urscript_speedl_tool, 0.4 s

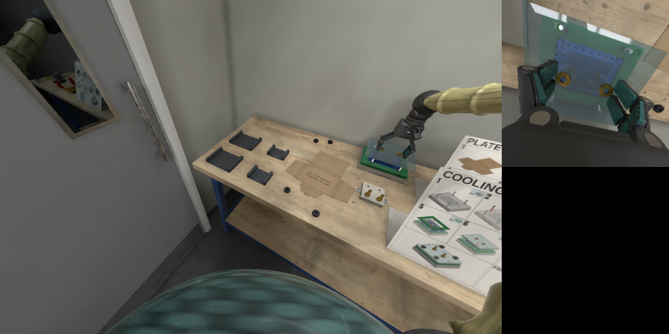R 663 495 620, 0 100 1, -84 -1 54, 93. Base. Camera 596, 0 70 72, 100 0 0

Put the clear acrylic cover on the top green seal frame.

speedl(in_tool([-0.001, 0.000, 0.014, 0.00, 0.00, 0.00]), a=5)
rq_move(66)
set_base([0.000, 0.000, 0.000])
